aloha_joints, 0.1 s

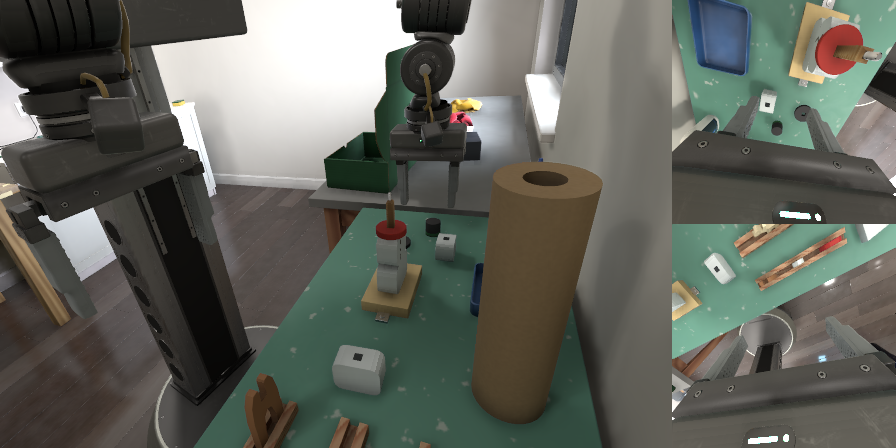R joints 83 41 -96 124 -84 -10 172, 416 -258 252, 0 0 -100, 0 -100 0, 110. L joints 83 19 -117 92 -61 -8 86, 502 163 148, 1 0 -100, -97 -23 -1, 67. Torso joints 848. Base. Camera 727 -376 422, -55 69 -48, 81 57 -10
[1.451, 0.326, -2.038, 1.600, -1.068, -0.135, 1.500, 0.61, 1.451, 0.717, -1.675, 2.161, -1.468, -0.176, 3.010, 1.00, 0.848, 0.000, 0.000, 0.000]

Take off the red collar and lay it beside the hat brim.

[1.480, 0.244, -1.986, 1.640, -1.142, -0.121, 1.620, 0.61, 1.451, 0.717, -1.676, 2.161, -1.468, -0.176, 3.010, 1.00, 0.848, 0.000, 0.000, 0.000]
